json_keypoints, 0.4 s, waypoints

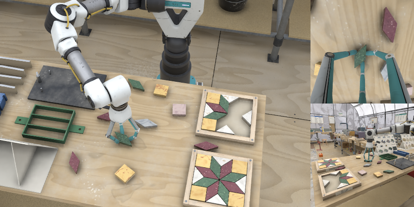R 629 -154 16, 0 0 -100, -76 65 0, 35, tips 0 -27 200, 16 10 200, -22 14 200. Base. Camera 1548 94 1446, -61 -8 -79, -12 99 -1
{"arm": {"points": [629.4, -154.4, 136.4, 650.1, -172.2, 16.3, 608.0, -136.3, 16.5], "thumb": [0.0, -27.0, 199.9], "index": [15.8, 9.8, 199.9], "middle": [-22.4, 14.2, 200.0]}, "base": [0.0, 0.0, 0.000]}

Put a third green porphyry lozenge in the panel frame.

{"arm": {"points": [628.4, -149.3, 161.8, 643.2, -162.3, 41.8, 612.8, -135.9, 41.9], "thumb": [0.0, -20.0, 198.3], "index": [12.1, 5.5, 198.0], "middle": [-17.7, 9.1, 198.5]}, "base": [0.1, -0.1, 0.000]}
